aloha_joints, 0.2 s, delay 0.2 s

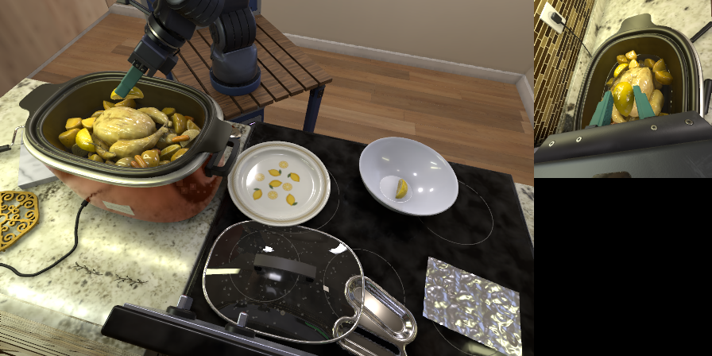R joints 0 -4 -32 130 -62 54 -52, 478 -479 256, -15 -71 -68, -88 41 -23, 36. Camera 1030 -493 629, -48 32 -82, 51 86 4
[-0.004, -0.064, -0.556, 2.263, -1.077, 0.941, -0.913, 0.32]

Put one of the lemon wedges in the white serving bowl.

[-0.113, -0.132, -0.432, 2.280, -1.099, 0.951, -1.065, 0.31]
